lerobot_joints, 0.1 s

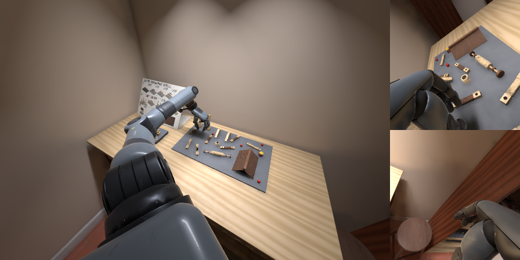R joints 38 75 -10 126 69 -93 48, 540 -275 1139, 0 0 -100, 100 0 0, 96, tips 17 -13 122, 29 106 123, 6 107 125, -18 107 121. L joints 3 71 12 69 103 -84 -71, 451 616 888, 1 -1 -100, -67 74 -1, 22, tips 17 -28 124, 25 -66 125, 6 -66 125, -13 -40 66. Torso joints 633. Base. Head 60 39. Camera 93 74 1399, 39 67 -63, 87 -50 0
{"right_j1.pos": 38.3, "right_j2.pos": 75.4, "right_j3.pos": -10.5, "right_j4.pos": 126.2, "right_j5.pos": 69.3, "right_j6.pos": -92.6, "right_j7.pos": 47.9, "right_grip.pos": 100, "right_thumb_x.pos": 16.8, "right_thumb_y.pos": -12.6, "right_thumb_z.pos": 122.0, "right_index_x.pos": 29.1, "right_index_y.pos": 106.0, "right_index_z.pos": 123.5, "right_middle_x.pos": 5.6, "right_middle_y.pos": 106.9, "right_middle_z.pos": 124.6, "right_ring_x.pos": -18.0, "right_ring_y.pos": 106.8, "right_ring_z.pos": 121.1, "left_j1.pos": 2.6, "left_j2.pos": 71.3, "left_j3.pos": 12.3, "left_j4.pos": 68.7, "left_j5.pos": 102.6, "left_j6.pos": -84.0, "left_j7.pos": -71.3, "left_grip.pos": 23, "left_thumb_x.pos": 16.9, "left_thumb_y.pos": -27.6, "left_thumb_z.pos": 123.8, "left_index_x.pos": 25.2, "left_index_y.pos": -65.8, "left_index_z.pos": 125.2, "left_middle_x.pos": 5.6, "left_middle_y.pos": -65.6, "left_middle_z.pos": 124.5, "left_ring_x.pos": -13.1, "left_ring_y.pos": -40.3, "left_ring_z.pos": 66.3, "t1.pos": 633.2, "forward.pos": 0.0, "left.pos": 0.0, "turn_left.pos": 0.0, "pan.pos": 59.9, "tilt.pos": 39.1}

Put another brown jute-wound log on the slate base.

{"right_j1.pos": 38.2, "right_j2.pos": 75.5, "right_j3.pos": -10.4, "right_j4.pos": 126.2, "right_j5.pos": 69.4, "right_j6.pos": -92.6, "right_j7.pos": 48.0, "right_grip.pos": 100, "right_thumb_x.pos": 16.8, "right_thumb_y.pos": -12.6, "right_thumb_z.pos": 122.0, "right_index_x.pos": 29.1, "right_index_y.pos": 105.9, "right_index_z.pos": 123.5, "right_middle_x.pos": 5.6, "right_middle_y.pos": 106.9, "right_middle_z.pos": 124.6, "right_ring_x.pos": -18.0, "right_ring_y.pos": 106.8, "right_ring_z.pos": 121.1, "left_j1.pos": 14.7, "left_j2.pos": 68.5, "left_j3.pos": 3.4, "left_j4.pos": 64.8, "left_j5.pos": 99.8, "left_j6.pos": -88.7, "left_j7.pos": -77.1, "left_grip.pos": 22, "left_thumb_x.pos": 17.0, "left_thumb_y.pos": -27.6, "left_thumb_z.pos": 123.8, "left_index_x.pos": 25.1, "left_index_y.pos": -65.9, "left_index_z.pos": 125.2, "left_middle_x.pos": 5.6, "left_middle_y.pos": -65.7, "left_middle_z.pos": 124.5, "left_ring_x.pos": -13.2, "left_ring_y.pos": -40.3, "left_ring_z.pos": 66.4, "t1.pos": 633.2, "forward.pos": 0.0, "left.pos": 0.0, "turn_left.pos": 0.0, "pan.pos": 59.9, "tilt.pos": 39.1}
